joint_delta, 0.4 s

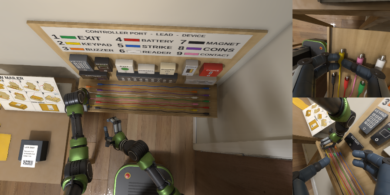R joints -39 -1 102 33 -58 19, 498 190 172, 75 63 -21, 57 -45 69, 48, tips 0 -33 129, 12 32 131, -12 32 131. L joints 14 24 64 7 -62 164, 611 350 3, -24 1 -97, 97 0 -24, 2, tips 0 9 128, 12 -12 131, -12 -10 131. Torso joints 691. Base. Camera 394 -37 1268, 22 3 -98, 5 -100 -2

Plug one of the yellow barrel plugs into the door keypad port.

R500501499500499500499t500500500i500500500m500500500 L498517468507530493498t500498499i500504498m500504498 B500500500
